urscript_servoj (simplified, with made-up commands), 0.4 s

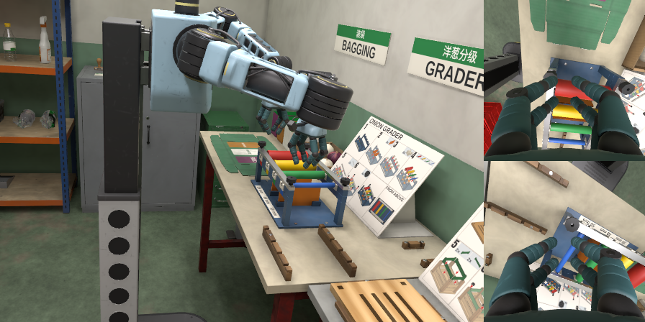R joints 76 38 -88 114 77 -88 -43, 401 -91 211, 0 0 -100, -49 87 0, 19, tips 19 -18 131, 19 17 131, -19 17 131, -19 -17 131. L joints 110 60 -126 124 -93 69 71, 388 229 206, 1 0 -100, 99 17 1, 19, tips 19 18 131, 19 -17 131, -19 -17 131, -19 18 131. Torso joints 811. Base. Camera -47 -1169 620, 22 91 -35, 97 -20 10
right: servoj([1.3328, 0.6557, -1.5323, 1.9872, 1.3496, -1.5445, -0.7532])
right: rq_move(212)
right: set_thumb([0.019, -0.018, 0.131])
right: set_index([0.019, 0.017, 0.131])
right: set_middle([-0.019, 0.017, 0.131])
right: set_ring([-0.019, -0.017, 0.131])
left: servoj([1.9131, 1.0525, -2.1971, 2.1661, -1.6232, 1.2054, 1.2417])
left: rq_move(212)
left: set_thumb([0.019, 0.018, 0.131])
left: set_index([0.019, -0.017, 0.131])
left: set_middle([-0.019, -0.017, 0.131])
left: set_ring([-0.019, 0.018, 0.131])
set_torso([0.811])
set_base([0.000, 0.000, 0.0000])

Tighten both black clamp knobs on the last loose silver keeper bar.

right: servoj([1.3743, 0.6717, -1.5981, 2.0344, 1.3647, -1.5009, -1.5078])
right: rq_move(211)
right: set_index([0.019, 0.018, 0.131])
right: set_middle([-0.019, 0.018, 0.131])
left: servoj([1.8557, 1.0978, -2.1539, 2.2174, -1.6701, 1.2288, 2.0544])
left: rq_move(211)
left: set_index([0.019, -0.018, 0.131])
